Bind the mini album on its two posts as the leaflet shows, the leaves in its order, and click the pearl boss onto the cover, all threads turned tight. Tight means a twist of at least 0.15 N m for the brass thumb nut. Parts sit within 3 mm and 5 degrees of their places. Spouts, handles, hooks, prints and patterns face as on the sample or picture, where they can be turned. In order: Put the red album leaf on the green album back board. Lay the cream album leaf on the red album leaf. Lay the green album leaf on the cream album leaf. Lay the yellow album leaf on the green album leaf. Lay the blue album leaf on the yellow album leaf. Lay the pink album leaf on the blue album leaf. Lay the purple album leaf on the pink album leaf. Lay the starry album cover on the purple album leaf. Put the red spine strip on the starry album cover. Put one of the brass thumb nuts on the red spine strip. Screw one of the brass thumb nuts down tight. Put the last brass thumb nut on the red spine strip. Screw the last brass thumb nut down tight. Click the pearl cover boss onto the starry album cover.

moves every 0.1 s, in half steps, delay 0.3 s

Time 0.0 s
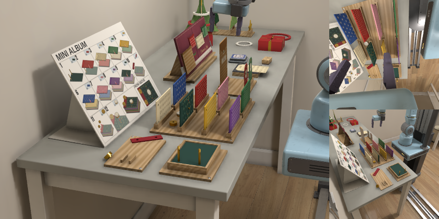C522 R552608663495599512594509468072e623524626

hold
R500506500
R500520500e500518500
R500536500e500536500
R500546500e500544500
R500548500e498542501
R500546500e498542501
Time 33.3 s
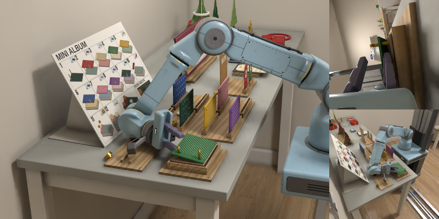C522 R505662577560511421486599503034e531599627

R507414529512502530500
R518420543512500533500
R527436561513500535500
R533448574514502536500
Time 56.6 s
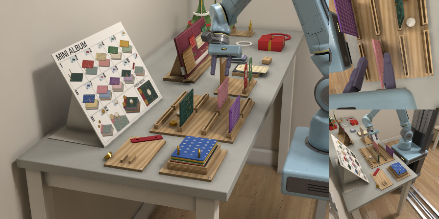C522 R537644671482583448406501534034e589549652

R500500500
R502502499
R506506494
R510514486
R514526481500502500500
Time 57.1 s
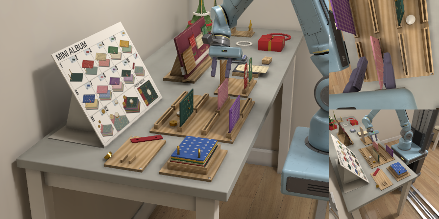C522 R538644671482583448406501534034e589549652

R519534481
R516530487
R510522493
R506512498501500502500
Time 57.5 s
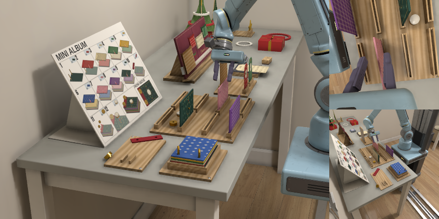C522 R540649668481583448406501535034e589549652

R502504499
R500500500
hold
R500500500500500500466
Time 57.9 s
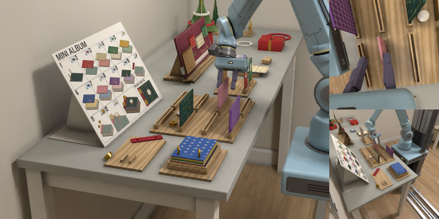C522 R542653667481583448406500535034e588549653

hold
hold
hold
hold
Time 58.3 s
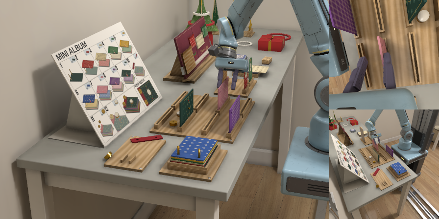C522 R542653666481583448406500535023e588549653

hold
hold
hold
R500498500
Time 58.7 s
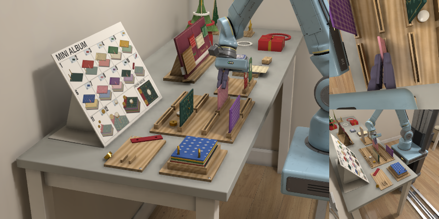C522 R542653666481583448406500535003e588549653

R500484500
R500466500
R502444499499500498500
R500428496497500495500
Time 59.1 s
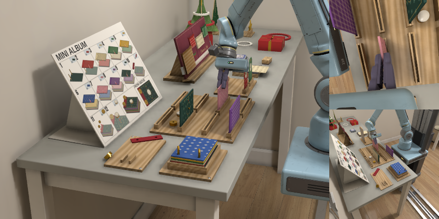C522 R542651666481583448406500535002e589549652

R498410489497500492500
R494406480495498489500
R484432449491498479500
R469468418488500470500
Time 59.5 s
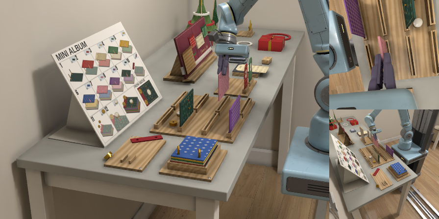C522 R542633665484583447406504535002e597545646

R462494401486500466500
R463506398486498466500
R463508398487498468500
R463508398487498468500
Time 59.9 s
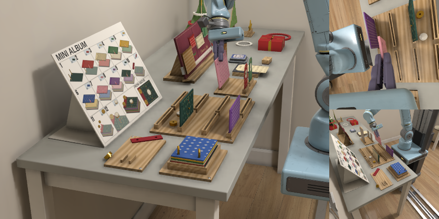C522 R535627647503579439410528533002e595545642

R465508399487500468500
R463508398487500468500
R463508398487500468500e435530492
R462510401486498466500
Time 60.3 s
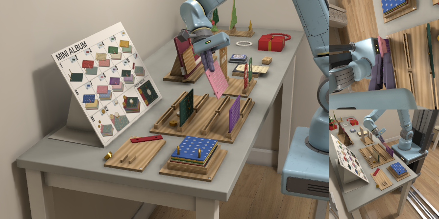C522 R528628627520571433418550529002e583549639

R462514408486500466500
R464518414486500466500
R468522425484500468500
R469528434486500466500
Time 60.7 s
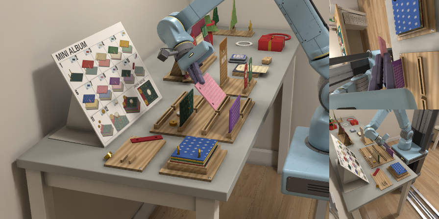C522 R519631606537557426434571522002e568556636

R471532440486500466500
R472534442484500465500
R470532443484500465500
R471534445486498466500
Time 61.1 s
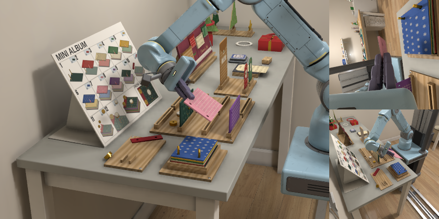C522 R512637590549537421454588513002e552569633

R477538457487500468500
R485542469488500470500
R491536482491500479500
R496526491494500487500
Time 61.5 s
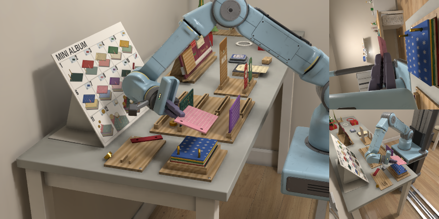C522 R506645578557512419482598501002e539585630

R501512497
R500504500499500498500
R500500500
hold
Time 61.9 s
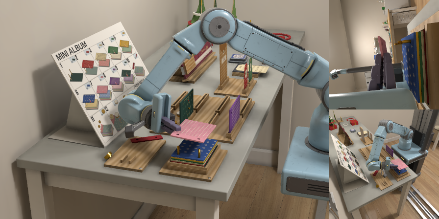C522 R505650576558504419490599497002e534593630

R500502500
R500510500
R501522502
R501528502
R501528502
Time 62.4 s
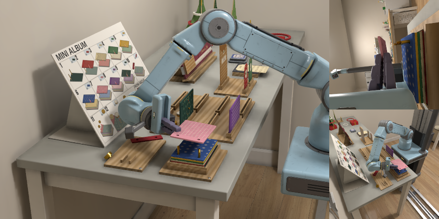C522 R505651576558503419490599497002e533594630

R503522501
R504518500
R502512499503500501500
hold
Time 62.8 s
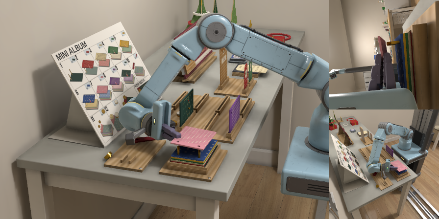C522 R505656576558503419490599497003e532597630

hold
hold
R500504500
R500506500
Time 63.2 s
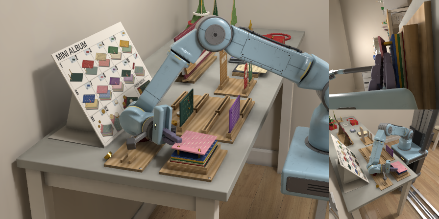C522 R506658576558504419490599498002e531598630

R498506501
hold
R500500500
hold
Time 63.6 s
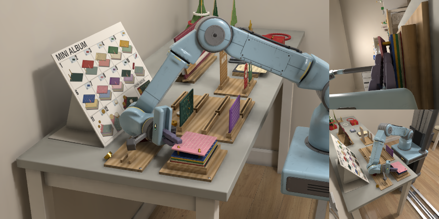C522 R506659576558504419490599498002e531598630

R500500500500500500528
hold
hold
hold
hold
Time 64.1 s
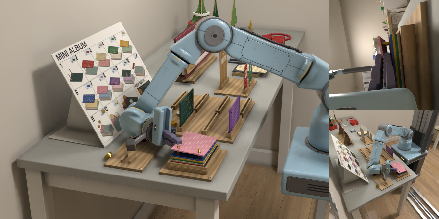C522 R506659576558504419490599498019e531598630

hold
R499500503
R490500511500500504500
R481496519504500509500
R482476521505500516500
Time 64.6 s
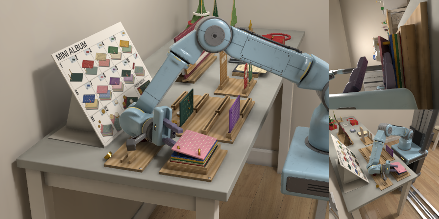C522 R506659576558504419490599498034e531599630

R489452519508500523500
R502432522511502528500
R518426529513502532500
R537438538513500532500
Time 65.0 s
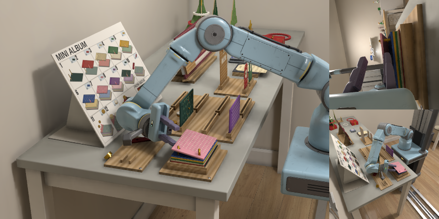C522 R502656580557512419481598501034e534593631

R549450550513500532500
R555456560513500532500
R555460560514500534500
R553470556514500534500
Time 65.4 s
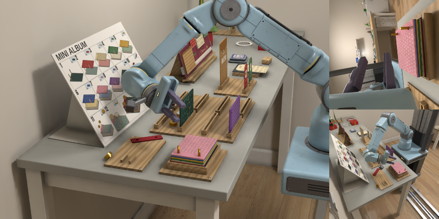C522 R509640589550536421456589512034e548573632

R550476551513500532500
R544484546515500531500
R537492538515500531500
R532500534513500532500
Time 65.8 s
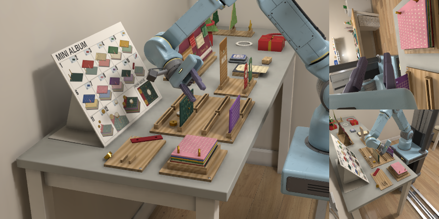C522 R520634600540553425437575520034e567557634

R528504532513500532500
R527504530514500534500
R528506529516500532500
R528506529515500531500
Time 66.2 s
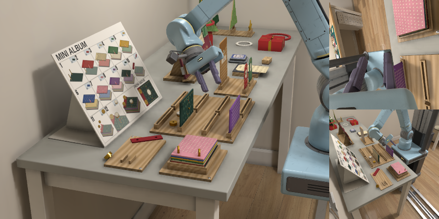C522 R528632609522570432420552528034e582549633

R526506529513500532500
R525508531513500532500
R527512535513500532500
R526530540512500530500
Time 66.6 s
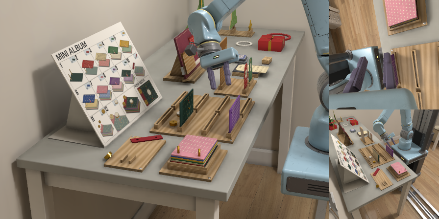C522 R534634616503580441410528532034e596543632

R523546540511500524500
R516544532507500515500
R509530521503500508500
R505516511502502503500
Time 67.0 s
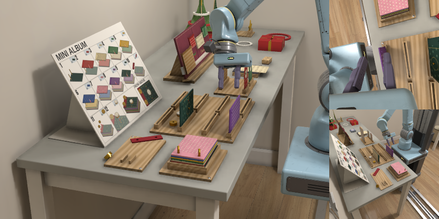C522 R540640624485584448406504534034e604541632

hold
hold
hold
R505508492
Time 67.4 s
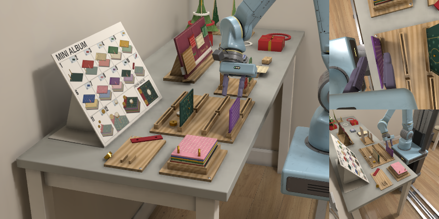C522 R542644627481585450406500534034e603542633

R510516486
R512526482498498501500
R512534482
R511532488
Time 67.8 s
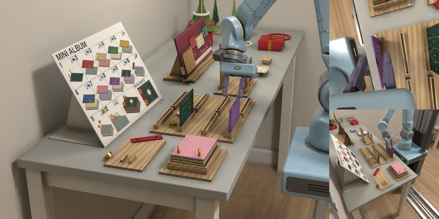C522 R542645626482585450406500534034e603542633

R510522493
R506510498
hold
hold
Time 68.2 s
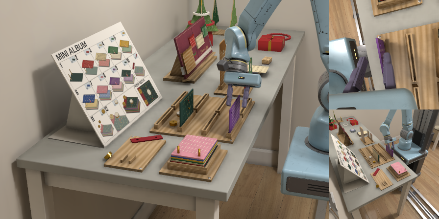C522 R545652623482584449406500534034e599543633

hold
R500500500500500500466
hold
hold
hold
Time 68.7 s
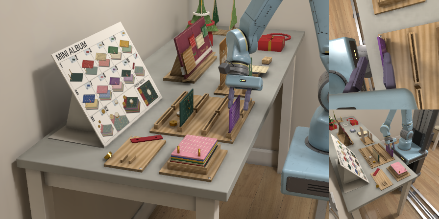C522 R546653623482584449406500534034e599543633

hold
hold
hold
hold
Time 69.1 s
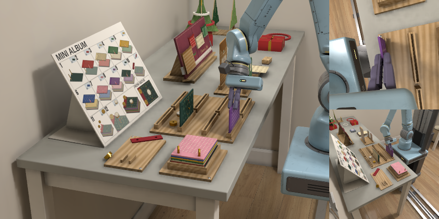C522 R546653623482584449406500534003e599543633

R500492500
R500476500
R500458500
R501440497499500498500
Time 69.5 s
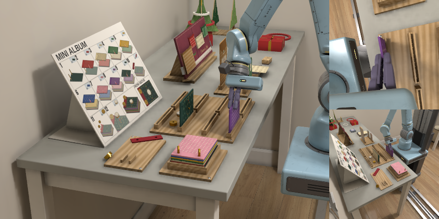C522 R546653623482584449406500534002e599543633

R500420496498500494500
R498406494496500491500
R491416487494498483500
R481446474490498473500
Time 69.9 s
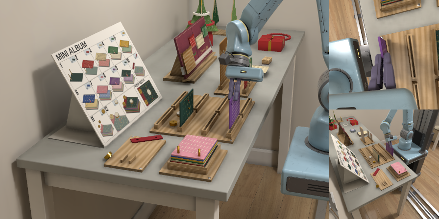C522 R545639622483584449406502534002e611540630

R472478464487498468500
R470498460486498466500
R468506461486500466500
R468508461487500465500
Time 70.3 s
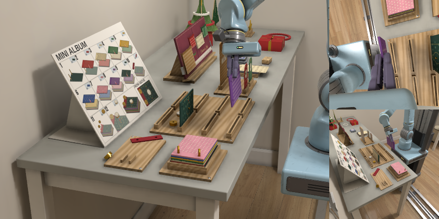C522 R542626617499582443408521532002e609540630

R468508461487498465500
R468508461486498466500
R468510461486500466500
R468510461486500466500
